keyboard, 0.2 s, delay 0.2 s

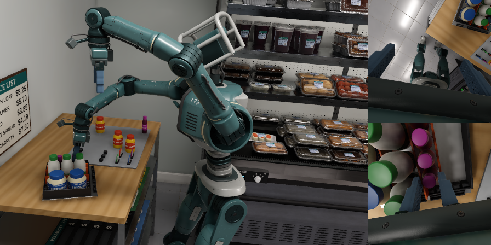R -418 741 1483, -19 98 -5, -27 0 96, 28. L -254 330 1191, 0 100 0, -28 0 96, 110. Base. Camera 850, 3 35 94, 100 -7 0

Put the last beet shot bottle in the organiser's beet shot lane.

R> d2 r27 w6 z15
